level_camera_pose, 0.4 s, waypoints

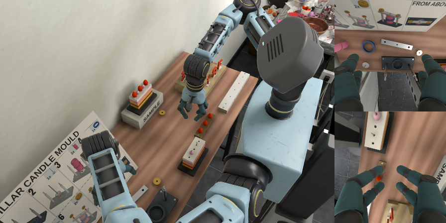R 68 822 650, -3 100 -9, -96 -1 28, 23, tips 19 -20 131, 19 20 131, -19 19 131, -19 -20 131. L -180 770 339, 0 100 0, 52 0 86, 112, tips 19 66 131, 19 -66 131, -19 -66 131, -19 66 131. Base. Camera 974, -3 78 63, 100 3 0
R517705413497600491404499528023t500500500i500500500m500500500r500500500 L455693335500600500552500586112t500500500i500500500m500500500r500500500 B500500500

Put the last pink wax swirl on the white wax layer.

R519704455492599492430500571022 Li500499500m500499500
